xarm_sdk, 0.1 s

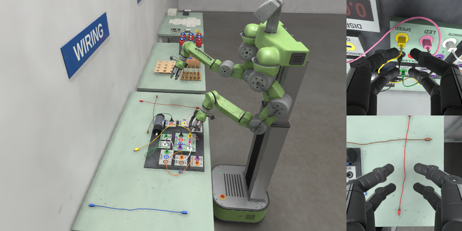R 568 -338 1068, 41 0 -91, 0 -100 0, 30, tips 18 -23 147, 18 23 146, -18 23 147, -18 -23 147. L 412 84 914, 43 3 -90, -9 100 0, 16, tips 18 16 146, 18 -16 147, -18 -15 147, -18 15 146. Base. Camera 443 1339 1925, 6 -80 -59, -100 -8 0
right.set_servo_cartesian([568.2, -338.4, 1067.9, -179.9, -24.2, -0.1])
right.set_gripper_position(205)
right.move_thumb(18.4, -23.2, 146.6)
right.move_index(18.4, 23.2, 146.4)
right.move_middle(-18.4, 23.1, 146.7)
right.move_ring(-18.4, -22.8, 146.5)
left.set_servo_cartesian([412.4, 83.8, 914.1, -179.7, 25.3, -174.9])
left.set_gripper_position(111)
left.move_thumb(18.4, 16.1, 146.0)
left.move_index(18.4, -16.4, 146.6)
left.move_middle(-18.4, -14.9, 146.5)
left.move_ring(-18.4, 15.0, 146.2)
base.move(0.0, 0.0, 0.0)

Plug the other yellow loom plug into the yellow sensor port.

right.set_servo_cartesian([568.6, -338.5, 1067.6, -179.9, -24.1, -0.2])
right.set_gripper_position(202)
right.move_thumb(18.4, -22.5, 146.5)
right.move_index(18.4, 23.3, 146.4)
right.move_middle(-18.4, 22.6, 146.6)
right.move_ring(-18.4, -23.4, 146.5)
left.set_servo_cartesian([421.8, 94.5, 935.6, -180.3, 25.2, -161.7])
left.set_gripper_position(105)
left.move_thumb(18.4, 16.5, 145.9)
left.move_index(18.4, -15.4, 146.6)
left.move_middle(-18.4, -15.0, 146.7)
base.move(0.1, 0.0, 0.0)
